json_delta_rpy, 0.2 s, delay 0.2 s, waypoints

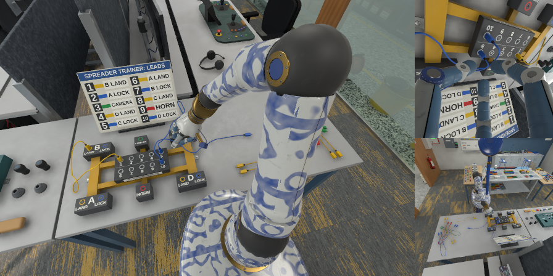R 434 151 992, 9 49 -86, 14 85 50, 24, tips 0 -20 147, 17 10 147, -17 9 147. Base. Camera 10 135 1583, 56 -13 -81, -23 -97 0

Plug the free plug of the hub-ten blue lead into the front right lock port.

{"arm": {"position": {"x": 15.4, "y": -65.3, "z": 20.0}, "rotation": {"roll": -17.4, "pitch": 3.1, "yaw": -0.1}, "thumb": {"thumb_x": 0.0, "thumb_y": -0.7, "thumb_z": -0.4}, "index": {"index_x": 0.0, "index_y": 0.0, "index_z": 0.1}, "middle": {"middle_x": -0.1, "middle_y": 0.1, "middle_z": 0.1}}, "base": {"forward": -0.1, "left": 0.0, "turn_left": 0.1}}
